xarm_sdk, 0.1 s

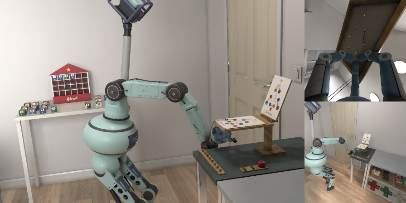R 642 -180 948, 50 -57 65, -44 48 76, 10, tips 0 -13 132, 12 6 133, -11 7 132. Base. Camera 901 -1901 1517, -34 91 -24, 94 34 -7
arm.set_servo_cartesian([642.1, -180.1, 948.3, 49.2, -0.7, 41.8])
arm.set_gripper_position(62)
arm.move_thumb(0.0, -13.1, 132.3)
arm.move_index(11.7, 6.4, 132.6)
arm.move_middle(-11.5, 6.5, 132.4)
base.move(0.0, 0.0, 0.0)

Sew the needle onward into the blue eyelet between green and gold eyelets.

arm.set_servo_cartesian([646.7, -184.0, 954.3, 49.5, -1.4, 42.3])
arm.set_gripper_position(66)
arm.move_thumb(0.0, -13.0, 132.3)
arm.move_index(12.0, 6.5, 132.7)
arm.move_middle(-11.8, 6.6, 132.6)
base.move(0.0, -0.1, 0.0)
